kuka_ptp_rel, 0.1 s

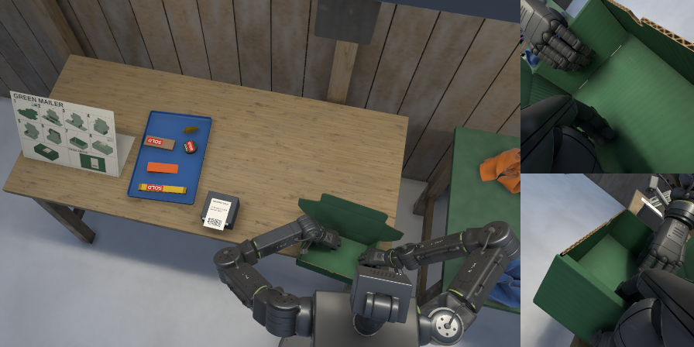R joints 99 40 -147 125 9 -13 69, 360 -87 835, -8 4 -100, 27 96 2, 18, tips 13 30 104, 17 60 104, 4 61 104, -11 60 102, -23 59 91. L joints 43 41 -70 108 -113 59 137, 437 69 818, 14 8 -99, 14 99 10, 39, tips 12 -14 105, 18 -65 105, 4 -65 105, -11 -66 102, -23 -67 92. Torso joints 754. Base. Camera -121 225 2594, 43 6 -90, 8 -100 -2

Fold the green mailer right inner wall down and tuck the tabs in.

R: PTP_REL {A1 -1.37, A2 1.97, A3 1.64, A4 0.34, A5 4.26, A6 -1.13, A7 -6.33}
R: GRIP(2.8)
L: PTP_REL {A1 0.03, A2 -0.05, A3 -0.01, A4 0.02, A5 -0.06, A6 0.06, A7 0.09}
L: GRIP(44.3)
